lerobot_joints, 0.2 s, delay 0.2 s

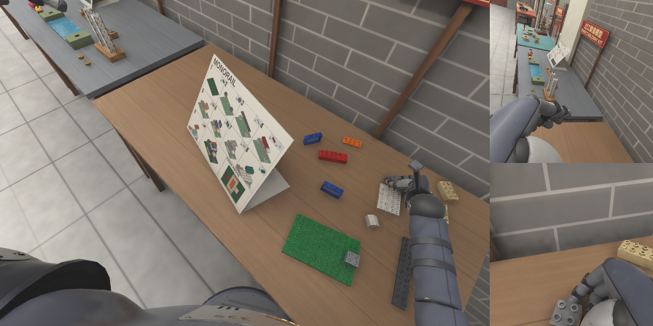R joints 7 18 3 83 0 -41 77, 606 -378 18, 55 33 -77, 51 -86 0, 14, tips 15 26 124, 15 66 125, 7 44 69, -10 40 61, -21 40 55. L joints 13 79 40 139 67 -94 111, 420 368 560, 73 -39 -56, -52 -85 -8, 96, tips 15 12 123, 21 -106 124, 4 -106 125, -13 -107 122, -28 -104 102. Torso joints 781. Base. Head 13 55. Camera 120 16 681, 55 12 -82, 22 -98 0
{"right_j1.pos": 6.8, "right_j2.pos": 17.7, "right_j3.pos": 2.7, "right_j4.pos": 83.2, "right_j5.pos": -0.2, "right_j6.pos": -41.2, "right_j7.pos": 76.7, "right_grip.pos": 14, "right_thumb_x.pos": 15.2, "right_thumb_y.pos": 26.5, "right_thumb_z.pos": 124.0, "right_index_x.pos": 14.8, "right_index_y.pos": 66.3, "right_index_z.pos": 125.2, "right_middle_x.pos": 6.6, "right_middle_y.pos": 43.8, "right_middle_z.pos": 68.8, "right_ring_x.pos": -9.8, "right_ring_y.pos": 40.1, "right_ring_z.pos": 61.3, "right_little_x.pos": -20.7, "right_little_y.pos": 39.6, "right_little_z.pos": 55.4, "left_j1.pos": 13.1, "left_j2.pos": 78.6, "left_j3.pos": 40.4, "left_j4.pos": 139.4, "left_j5.pos": 66.7, "left_j6.pos": -94.3, "left_j7.pos": 110.6, "left_grip.pos": 100, "left_thumb_x.pos": 15.0, "left_thumb_y.pos": 12.0, "left_thumb_z.pos": 123.1, "left_index_x.pos": 21.1, "left_index_y.pos": -105.6, "left_index_z.pos": 124.2, "left_middle_x.pos": 4.0, "left_middle_y.pos": -106.2, "left_middle_z.pos": 125.3, "left_ring_x.pos": -12.6, "left_ring_y.pos": -106.9, "left_ring_z.pos": 121.5, "left_little_x.pos": -28.2, "left_little_y.pos": -104.4, "left_little_z.pos": 102.2, "t1.pos": 780.7, "forward.pos": 0.0, "left.pos": 0.0, "turn_left.pos": 0.0, "pan.pos": 12.6, "tilt.pos": 55.4}

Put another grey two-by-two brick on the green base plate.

{"right_j1.pos": 6.3, "right_j2.pos": 18.3, "right_j3.pos": 3.1, "right_j4.pos": 87.2, "right_j5.pos": 0.6, "right_j6.pos": -44.8, "right_j7.pos": 76.3, "right_grip.pos": 0, "right_thumb_x.pos": 17.0, "right_thumb_y.pos": 44.5, "right_thumb_z.pos": 119.0, "right_index_x.pos": 17.5, "right_index_y.pos": 47.6, "right_index_z.pos": 119.5, "right_middle_x.pos": 6.6, "right_middle_y.pos": 43.8, "right_middle_z.pos": 64.0, "right_ring_x.pos": -9.7, "right_ring_y.pos": 41.0, "right_ring_z.pos": 56.7, "right_little_x.pos": -21.1, "right_little_y.pos": 40.6, "right_little_z.pos": 52.3, "left_j1.pos": 13.1, "left_j2.pos": 78.5, "left_j3.pos": 40.5, "left_j4.pos": 139.5, "left_j5.pos": 66.8, "left_j6.pos": -94.3, "left_j7.pos": 110.6, "left_grip.pos": 100, "left_thumb_x.pos": 15.0, "left_thumb_y.pos": 12.0, "left_thumb_z.pos": 123.1, "left_index_x.pos": 21.1, "left_index_y.pos": -105.6, "left_index_z.pos": 124.2, "left_middle_x.pos": 4.0, "left_middle_y.pos": -106.2, "left_middle_z.pos": 125.3, "left_ring_x.pos": -12.6, "left_ring_y.pos": -106.9, "left_ring_z.pos": 121.5, "left_little_x.pos": -28.2, "left_little_y.pos": -104.4, "left_little_z.pos": 102.2, "t1.pos": 780.7, "forward.pos": 0.0, "left.pos": 0.0, "turn_left.pos": 0.0, "pan.pos": 12.6, "tilt.pos": 55.4}
